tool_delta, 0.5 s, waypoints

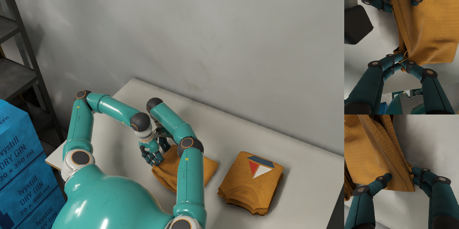R -52 1299 1108, 29 92 -25, -74 38 55, 42, tips 0 -30 145, 12 29 146, -12 29 147. L -127 1245 1006, 16 99 -2, 79 -14 -59, 0, tips 0 7 145, 12 -4 146, -12 -5 146. Camera 1327, -3 70 72, 100 5 0

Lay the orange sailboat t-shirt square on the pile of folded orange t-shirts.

R500502502501500500482t500510500i500491500m500491500 L500500500t500472482i500522487m500523487
